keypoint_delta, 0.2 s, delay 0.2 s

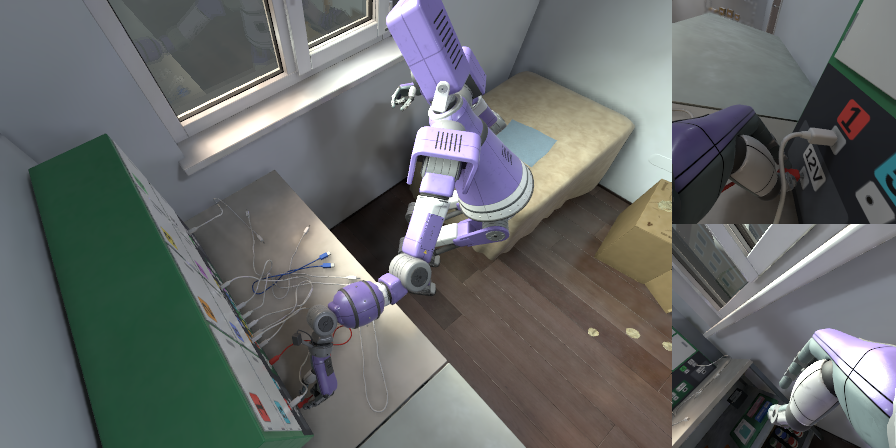R 196 879 1139, -48 36 -80, -86 0 51, 13, tips 15 27 124, 15 66 125, 6 44 74, -10 41 66. L -154 957 64, -60 63 -49, -67 -7 74, 0, tips 14 -36 124, 16 -56 126, 7 -45 63, -10 -43 56. Base. Camera 1006, -6 84 54, 100 7 0

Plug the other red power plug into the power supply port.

R499500500496500502504500497t500500499i500500500m500499500r500500500 L491502497499498500499499500t505467484i507536480m500500500r500500499 B500500500
